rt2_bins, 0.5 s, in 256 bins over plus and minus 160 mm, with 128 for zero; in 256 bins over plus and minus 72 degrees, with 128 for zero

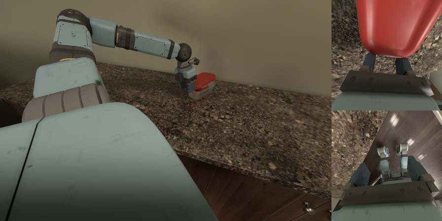R 510 32 291, 0 0 -100, 0 -100 0, 94. L 469 594 80, 17 -10 -98, 21 -97 14, 49. Camera 104 77 444, 33 70 -64, 90 -43 0

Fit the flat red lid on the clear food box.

0 128 128 128 128 128 128 0 133 123 115 128 128 128 134
